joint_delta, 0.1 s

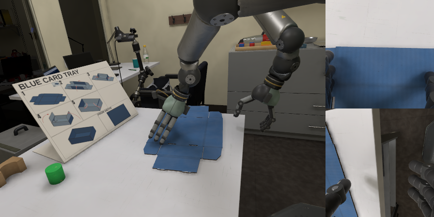R joints 102 -8 -130 130 -66 -34 43, 353 -35 772, 40 1 -92, -92 -5 -40, 86, tips 0 -53 145, 23 51 147, 0 51 147, -23 51 147. L joints 88 15 -116 81 -57 -25 -109, 659 102 761, 46 10 -88, 11 -99 -5, 126, tips 0 77 144, 23 -74 147, 0 -74 147, -23 -77 145. Torso joints 680. Base. Camera 344 723 1127, 41 -83 -37, -91 -41 -9

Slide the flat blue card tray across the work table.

R492493493494498491505501t500500500 L498519513548477527518500t500498501r500511504 B500500500
